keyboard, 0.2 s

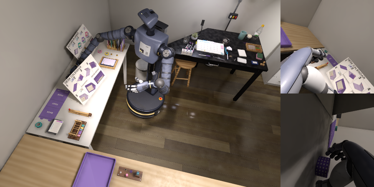R -692 1461 1227, -80 57 -18, 16 -9 -98, 68, tips 15 5 125, 21 88 126, 4 88 125, -12 89 122, -27 90 109. L -20 1079 870, -76 31 58, 62 4 79, 96, tips 15 12 123, 21 -106 124, 4 -106 125, -13 -107 122, -28 -104 102. Base. Camera 2264, 4 81 58, 100 -4 0

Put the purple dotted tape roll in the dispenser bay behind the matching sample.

R> f1
